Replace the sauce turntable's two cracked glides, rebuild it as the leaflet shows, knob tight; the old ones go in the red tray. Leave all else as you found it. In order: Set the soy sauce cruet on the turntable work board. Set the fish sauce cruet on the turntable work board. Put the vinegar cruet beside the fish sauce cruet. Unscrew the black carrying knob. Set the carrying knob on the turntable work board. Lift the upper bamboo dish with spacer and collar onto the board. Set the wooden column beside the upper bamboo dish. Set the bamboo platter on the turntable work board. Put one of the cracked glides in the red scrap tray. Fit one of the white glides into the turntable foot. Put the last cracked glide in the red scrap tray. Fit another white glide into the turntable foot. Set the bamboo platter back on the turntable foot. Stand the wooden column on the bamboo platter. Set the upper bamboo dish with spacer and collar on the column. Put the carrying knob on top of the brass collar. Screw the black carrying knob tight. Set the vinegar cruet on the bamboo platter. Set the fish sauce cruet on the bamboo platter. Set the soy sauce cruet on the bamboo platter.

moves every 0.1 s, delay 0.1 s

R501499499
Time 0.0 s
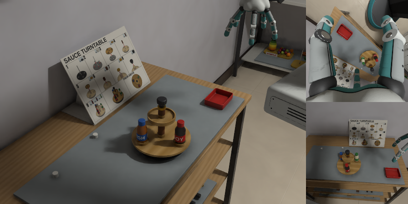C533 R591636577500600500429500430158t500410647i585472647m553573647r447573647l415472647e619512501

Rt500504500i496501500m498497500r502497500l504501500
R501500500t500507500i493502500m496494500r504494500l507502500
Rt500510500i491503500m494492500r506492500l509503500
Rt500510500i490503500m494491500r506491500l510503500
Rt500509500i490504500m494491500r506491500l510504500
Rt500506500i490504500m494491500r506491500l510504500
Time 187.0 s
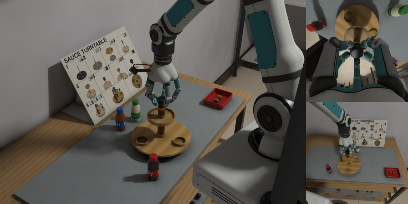C533 R509680528500600500564500577041t500471646i527491647m517523646r483523647l473491647e558550469

R501499500500448500500l499500500
R501500500500449500500
R501500500500449500500
R501499499500448500500
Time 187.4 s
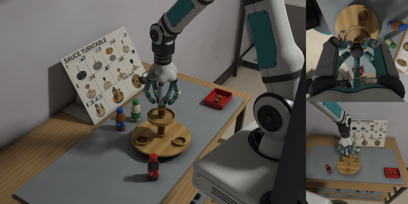C533 R509680528500600500492500600042t500471646i527491646m517524647r483523647l472491647e558550469

R501499499500448500500
R501499500500449500500
R501499500500449500500
R502499500500448500500
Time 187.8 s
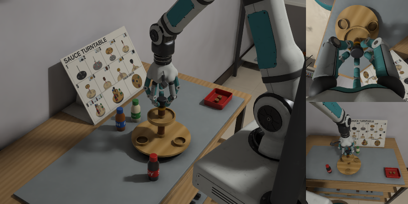C533 R508680528500600500424500565042t500471646i527491646m517524647r483523647l472491647e557550469

R502499500500448500500
R501499500500449500500
R501499499500449500500
R501499499500448500500
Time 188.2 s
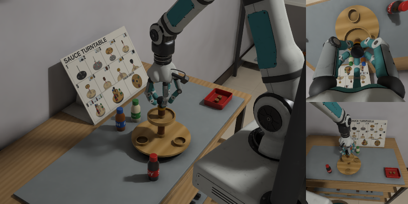C533 R509680528500600500400500493042t500471646i527491646m517524647r483523647l472491647e558550469

R501499500500448500500
R501499500500449500500
R501500500500449500500
R501500500500448501500
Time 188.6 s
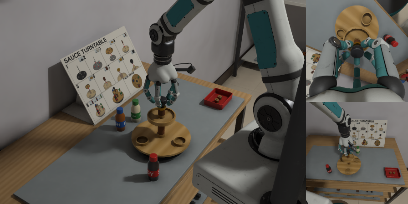C533 R509680528500600500434500425042t500471646i527491646m517524647r483523647l472491647e557550469

R502499500500453501500t500502501i498501500m498497500r502497500l503501500
R502499500500467500500t500504501i495501500m497495500r504495500l505501500
R501499499500480500500t500504500
R501500499500491500500t500506500i495501500m497495500r504495500l505502500
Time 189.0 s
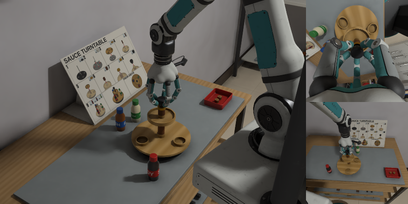C533 R509680528500600500480500402035t500474647i524492647m515520647r485520647l476492647e557550469

Rt500506500i495502500m496495499r500500499l505502500
Rt500501500i499501500m499498499r502498499l501501500
Rt500504497i493502496m495493496r506492495l507502496
R501500500500503500500t500510494i486504492m491486491r512485491l515505491
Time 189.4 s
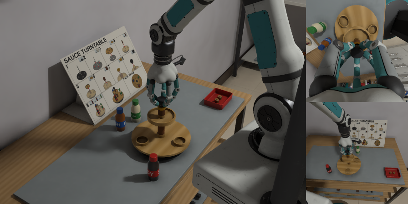C533 R509680528500600500482500402032t500476647i523493647m514519647r485520647l477493647e557550469

R501501500500510500500t500516491i478507487m486480486r516479486l522507486
R502501500500521500500t500517491i477508486m485480485r515479485l523508486
R502500500500536500500l522507487
R502500500500547500500m485481486r514479486
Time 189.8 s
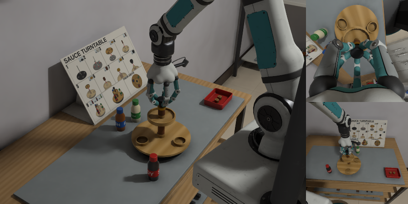C533 R509681528500600500452500412029t500477646i522493646m513518646r487519646l479493646e557550469

R502500500500551500500
R502500500500552500500
R502500500500552500500
R502500500500552500500
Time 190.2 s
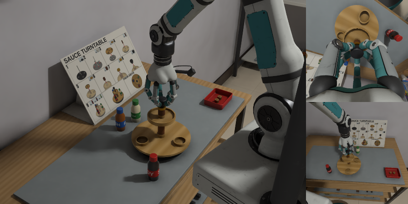C533 R508681528500600500404500471029t500477646i522493646m513518646r487519646l479493646e557550469

R502500500500552500500
R502500500500552500500
R502500500500551500500
R502500500500551500500
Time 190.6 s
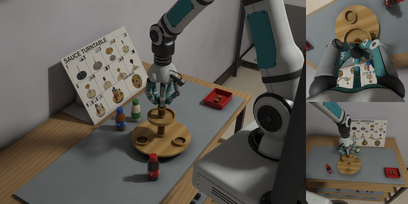C533 R509681528500600500411500546029t500477646i522493646m513518646r487519646l479493646e557550469

R502499500500552500500
R502499500500552500500
R502500500500551500500r513478486
R502499500500551500500
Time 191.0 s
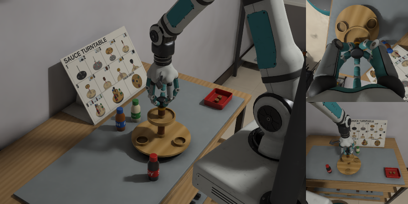C533 R509681528500600500469500595029t500477646i522493646m513518646r487518646l479493646e557550469

R502499500500552500500
R501499500500552500500
R501499500500552500500
R502499500500552500500
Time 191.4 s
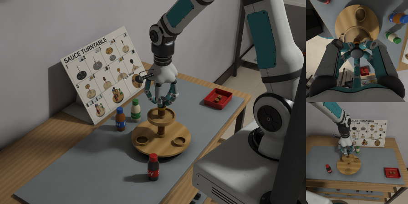C533 R509681528500600500545500589029t500477646i522493646m513518646r487518646l479493646e557550469

R502499500500551500500
R501499500500551500500
R501499500500552500500
R501499500500552500500
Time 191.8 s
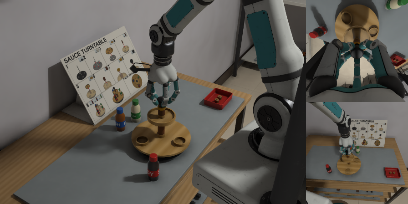C533 R509681528500600500594500533029t500477646i522492646m514517646r488519646l478494646e557550469

R501499500500546500500m483483487r511478486l522505488
R501499501500527500500
Ri481514487m478486486r507475486l523498488
Ri483517488m477488487r506474486l525495488
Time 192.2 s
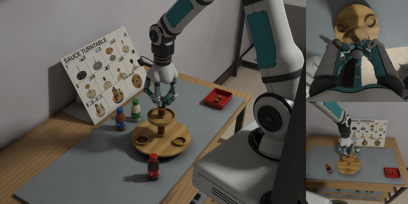C533 R509681528500600499600500491029t500477646i519488645m517514646r491521646l477499645e557550470

Ri483518488m476489487r505473486l525494487
Rt500511495i487509493m485490492r506483492l517499493
Rt500503499i497503499m496498499r501496499l504500499
Rt500499500i500499500m501500500r500501500l499500500
Ri501500500m500501500
Rt500499499m500501499r499500499l500499499
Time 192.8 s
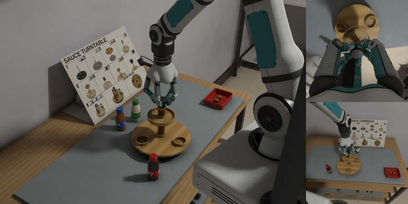C533 R509681528500600499600500491032t500476647i520487646m518515647r490523647l475499646e557550470

Ri501500499r499500499l500499499
Rt500496499i504499499m502503499r497502499l497498499
Rt500494500i507501500m502508500r493504500l495495500
Ri507502501m501509501r493503500l495493501
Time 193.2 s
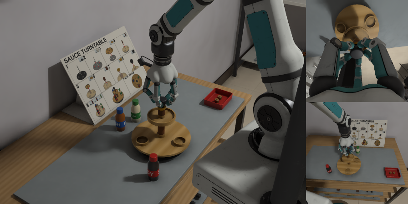C533 R509681528500600500600500491038t500472646i523486645m520518645r488524646l473497645e557550470

Rt500497501i506503501m499507501r495501500l497494501
R502497499
R502489499i502502501r499499501
R501480500501501501500t500502500i499502500m498499500r500498500l502500500
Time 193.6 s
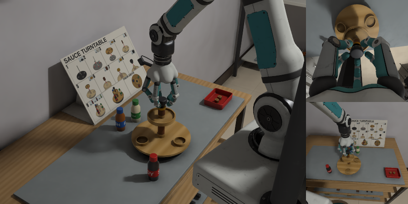C533 R509679528500600500600500491045t500469646i529490646m519524646r483526646l470491646e558550469

R499473503501503501500t500505500i497502500m497497500r502496500l504501500
R497472507500505500500i496502500r502496500
R491480515499506500500t500504500i496502500m497497500r502496500l504501500
R484492523499507500500t500501500i500501500m499500500r500499500l501500500
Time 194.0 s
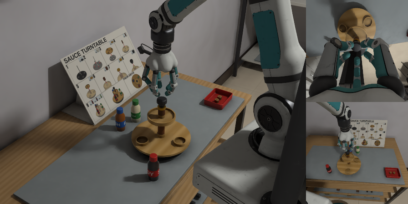C533 R506668531500600500599500484037t500474646i525492646m516521646r484522646l474492646e560548466

R479506531500509500500t500505498i493502497m495494497r504494497l507502497
R476515535500511500500t500501500i499500500m499499500r501499500l501500500
R476521535500512500500t500502499i497501499m498497499r502497499l503501499
R476524534501512500500t500507497i490503496m494492496r506492496l509503496
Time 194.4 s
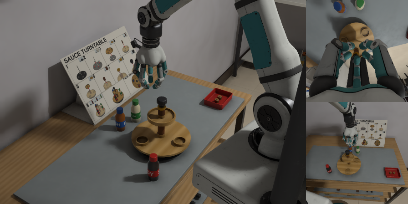C533 R496674546500600499595499469031t500476646i523493645m513519646r486519646l477493645e550557479

R478527534501511500500t500499501i501500501m501501501r500501501l499499501
R480529532501511501500t500501500i498500500m499498500r501498500l502500500
R482530530501511501500t500495502i506498503m504505503r497505503l495498503
R485527527501510501500
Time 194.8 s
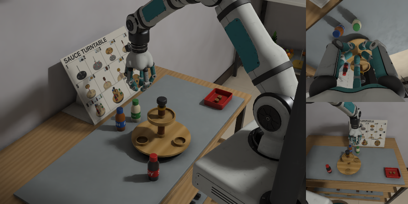C533 R486687560500600499588499453027t500478646i520493645m512517645r488517645l479493645e541571491

R490521520501507501500
R495513512501505501500t500499501
R499505505
hold
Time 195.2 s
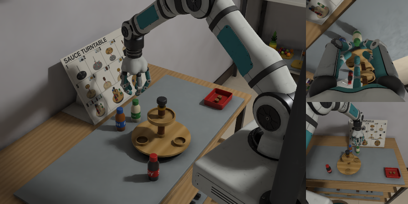C533 R483693566500600500584500446032t500475647i523492646m514520646r486519646l477492646e537579496

hold
hold
R500510500
R500521500
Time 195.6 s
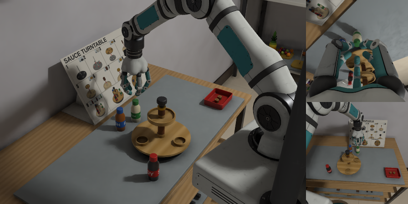C533 R483695566500600500584500446032t500475647i523492646m514520646r486520646l477492646e537580497

R501525499
R501522499500500500500t500502500i499500500m499499500r501499500l501500500
R501514499t500506500i496501500m497496500r503496500l504501500
R501506500
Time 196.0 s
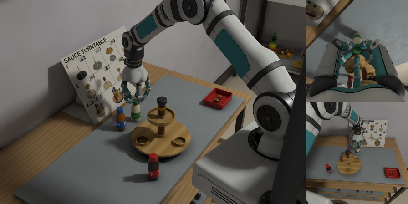C533 R482705566500600500584500446030t500477647i522493646m514519647r487519647l478492646e535584499

R501501500t500506500i496502500m497496500r503496500l504502500
Rt500506500i496502500m497496500r503496500l504502500
Rt500501500i496502500m500499500r500499500l504502500
Rt500500499i495501500m500500499l504501500
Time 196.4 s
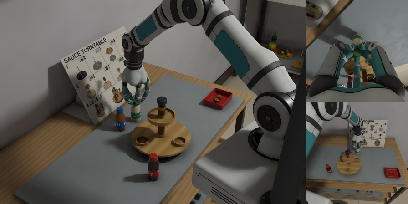C533 R482705566500600500584500446023t500482648i518494647m512516647r489516647l482494647e535585499

R502498499t500504498i498500499m498497498r502497498l501500499
R502490499500498500500t500510495i490503494m493490494r507490494l509503495
R503478499500497500500t500516493i483506489m488483490r512483489l517505490
R508466495500495500500t500518490i478507485m485480486r515479485l522507486
R516462489500493500500t500518490i479507486
